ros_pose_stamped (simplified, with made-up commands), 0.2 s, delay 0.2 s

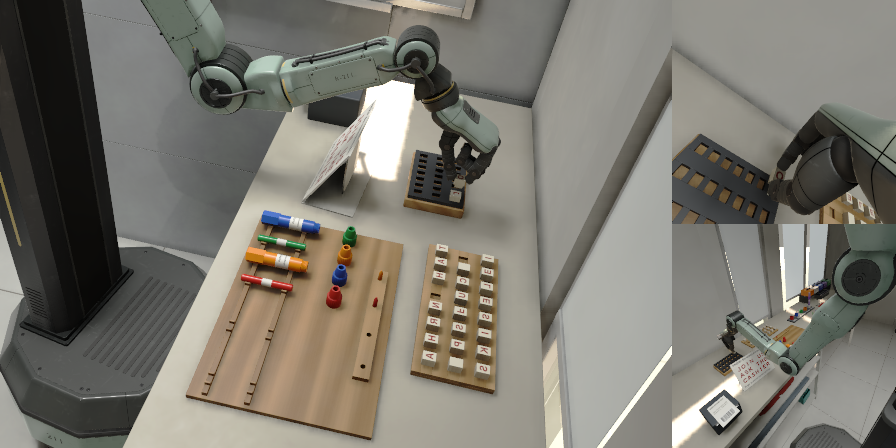R 708 153 80, 1 0 -100, 99 12 1, 5, tips 19 40 148, 21 73 150, 8 54 76, -14 51 67. Base. Camera 767 -869 805, -20 72 -67, 93 36 11
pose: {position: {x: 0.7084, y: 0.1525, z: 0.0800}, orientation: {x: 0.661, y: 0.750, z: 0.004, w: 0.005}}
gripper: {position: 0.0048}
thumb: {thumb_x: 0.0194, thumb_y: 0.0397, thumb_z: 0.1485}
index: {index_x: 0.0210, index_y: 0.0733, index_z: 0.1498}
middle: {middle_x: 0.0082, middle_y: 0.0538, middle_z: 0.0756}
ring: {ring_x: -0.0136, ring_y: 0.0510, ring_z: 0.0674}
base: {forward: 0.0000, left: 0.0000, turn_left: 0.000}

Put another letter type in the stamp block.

pose: {position: {x: 0.7081, y: 0.1584, z: 0.0769}, orientation: {x: 0.665, y: 0.747, z: 0.007, w: 0.002}}
gripper: {position: 0.0000}
thumb: {thumb_x: 0.0207, thumb_y: 0.0523, thumb_z: 0.1454}
index: {index_x: 0.0229, index_y: 0.0625, index_z: 0.1463}
middle: {middle_x: 0.0081, middle_y: 0.0532, middle_z: 0.0762}
ring: {ring_x: -0.0136, ring_y: 0.0509, ring_z: 0.0679}
